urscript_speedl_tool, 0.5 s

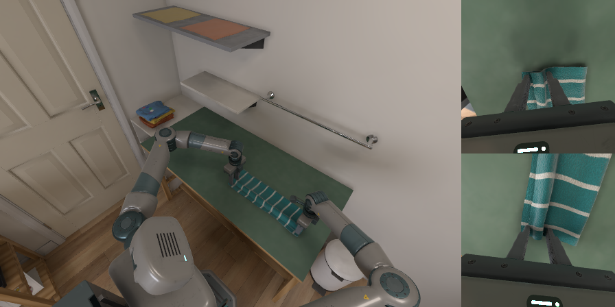R 355 975 420, 1 100 0, 67 -1 75, 37. L 37 976 701, 0 100 0, 67 0 75, 38. Base. Camera 995, 1 73 68, 100 -2 0

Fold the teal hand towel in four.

speedl(in_tool([0.000, -0.008, 0.001, 0.00, 0.01, 0.00]), a=5) # right
rq_move(171) # right
speedl(in_tool([0.000, -0.008, 0.000, -0.01, 0.00, 0.00]), a=5) # left
rq_move(171) # left
set_base([0.000, 0.000, 0.000])
